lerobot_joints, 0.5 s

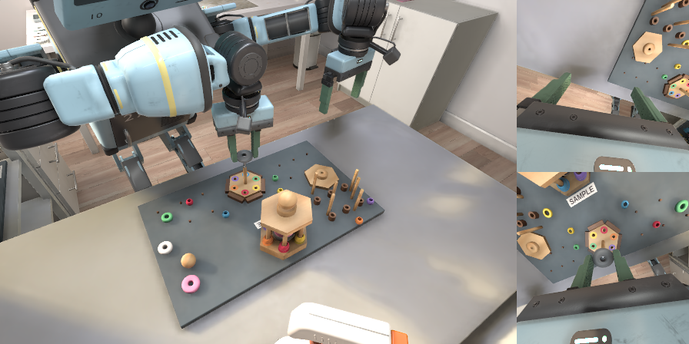R joints 146 4 -93 88 -70 90 -77, 467 54 125, 1 0 -100, -34 -94 0, 36. L joints 147 60 -88 104 106 -107 47, 485 336 163, -1 0 -100, 1 -100 0, 110. Torso joints 271. Base. Camera 850 -210 531, -56 44 -71, 62 79 1
{"right_j1.pos": 145.8, "right_j2.pos": 4.4, "right_j3.pos": -92.5, "right_j4.pos": 87.8, "right_j5.pos": -69.9, "right_j6.pos": 89.9, "right_j7.pos": -77.0, "right_grip.pos": 33, "left_j1.pos": 146.5, "left_j2.pos": 60.4, "left_j3.pos": -88.5, "left_j4.pos": 104.2, "left_j5.pos": 105.8, "left_j6.pos": -106.8, "left_j7.pos": 46.7, "left_grip.pos": 100, "t1.pos": 271.2, "forward.pos": 0.0, "left.pos": 0.0, "turn_left.pos": 0.0}

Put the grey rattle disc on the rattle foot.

{"right_j1.pos": 141.5, "right_j2.pos": 4.6, "right_j3.pos": -95.5, "right_j4.pos": 90.6, "right_j5.pos": -74.2, "right_j6.pos": 85.7, "right_j7.pos": -75.3, "right_grip.pos": 28, "left_j1.pos": 146.5, "left_j2.pos": 60.4, "left_j3.pos": -88.5, "left_j4.pos": 104.2, "left_j5.pos": 105.8, "left_j6.pos": -106.8, "left_j7.pos": 46.7, "left_grip.pos": 100, "t1.pos": 271.1, "forward.pos": -0.2, "left.pos": -0.2, "turn_left.pos": 0.0}
